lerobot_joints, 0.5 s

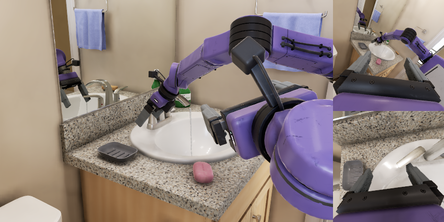R joints 107 -6 -61 93 -83 44 -70, 532 -617 90, 44 -41 -80, -68 -73 -1, 94. L joints 134 40 37 99 58 -70 105, 496 42 343, -11 -99 -9, -94 8 32, 94. Torso joints 734. Camera 692 443 477, -20 -93 -32, -98 21 1
{"right_j1.pos": 106.7, "right_j2.pos": -5.9, "right_j3.pos": -61.1, "right_j4.pos": 92.8, "right_j5.pos": -83.1, "right_j6.pos": 43.6, "right_j7.pos": -70.2, "right_grip.pos": 100, "left_j1.pos": 134.3, "left_j2.pos": 39.6, "left_j3.pos": 37.1, "left_j4.pos": 99.1, "left_j5.pos": 58.2, "left_j6.pos": -70.2, "left_j7.pos": 105.0, "left_grip.pos": 100, "t1.pos": 734.3}

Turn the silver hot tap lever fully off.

{"right_j1.pos": 105.3, "right_j2.pos": -5.1, "right_j3.pos": -61.5, "right_j4.pos": 88.5, "right_j5.pos": -84.7, "right_j6.pos": 42.3, "right_j7.pos": -66.4, "right_grip.pos": 100, "left_j1.pos": 134.1, "left_j2.pos": 39.5, "left_j3.pos": 37.1, "left_j4.pos": 98.9, "left_j5.pos": 58.3, "left_j6.pos": -70.3, "left_j7.pos": 105.0, "left_grip.pos": 100, "t1.pos": 734.5}
